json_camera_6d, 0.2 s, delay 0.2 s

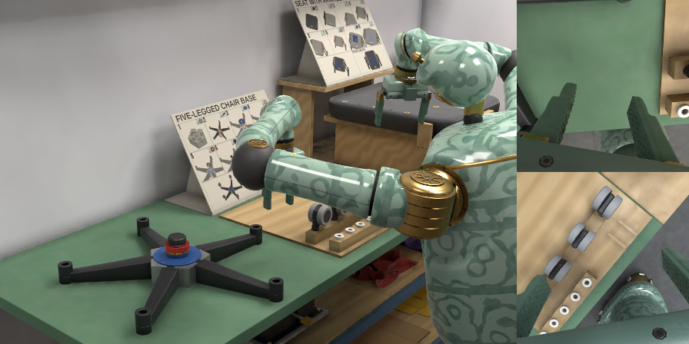R 375 -139 1910, -5 85 53, 98 -6 18, 110. L 47 69 1684, -1 95 32, 85 -16 50, 51. Base. Camera 758, 0 -95 -32
{"right": {"position": [0.375, -0.139, 1.910], "rotation": [-0.186, -0.525, 0.830, 0.981, -0.058, 0.183], "gripper": 0.110}, "left": {"position": [0.047, 0.069, 1.684], "rotation": [-0.522, -0.283, 0.805, 0.853, -0.159, 0.497], "gripper": 0.051}, "base": [0.000, 0.000, 0.000]}

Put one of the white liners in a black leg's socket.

{"right": {"position": [0.375, -0.139, 1.910], "rotation": [-0.186, -0.526, 0.830, 0.981, -0.058, 0.183], "gripper": 0.110}, "left": {"position": [0.154, 0.068, 1.722], "rotation": [-0.113, -0.325, 0.939, 0.994, -0.030, 0.109], "gripper": 0.051}, "base": [0.000, 0.000, 0.000]}
